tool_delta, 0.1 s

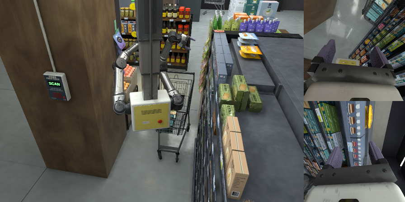R 323 610 1762, 93 38 6, 37 -93 2, 71. L -116 842 1961, 0 100 0, 99 0 16, 94. Base. Camera 2203, 0 55 83, 100 1 0

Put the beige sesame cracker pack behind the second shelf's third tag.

R499500500500500500500 L500500500500500500500 B552480511
